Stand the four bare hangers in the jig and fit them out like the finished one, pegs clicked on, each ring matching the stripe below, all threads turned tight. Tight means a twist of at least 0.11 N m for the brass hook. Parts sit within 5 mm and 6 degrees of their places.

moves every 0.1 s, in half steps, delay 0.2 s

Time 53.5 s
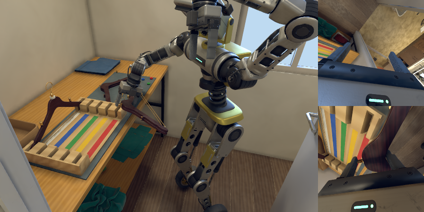C533 R454667497463592484584540536079e477633577 L529562402496592461524463410110e596537407

Re477440508
Re479440504
Re482440501
Re483438500
Re485440496
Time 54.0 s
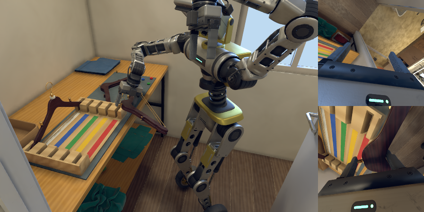C533 R454667497464592484584540536079e471617578 L529562402496592461524463410110e596537407

Re487440490
Re489438492
Re491442486
Re492438484 Le499500502
Re495436484
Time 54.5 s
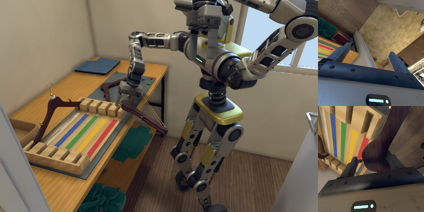C533 R454667497464592484585540536079e468601576 L529562402496592461524463410110e596537407

Re498456483
hold
hold
hold
R499474504
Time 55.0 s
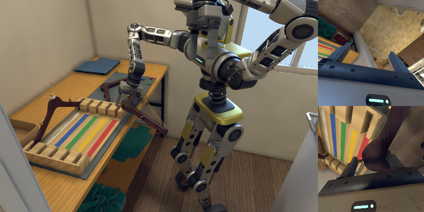C533 R454667497464592484585540536079e467592574 L529562402496592461524463410110e596538408

R495448514
R479434542500504497500
R463434572498510496500
R451450598497516490500e555488597
R446470612498522483500
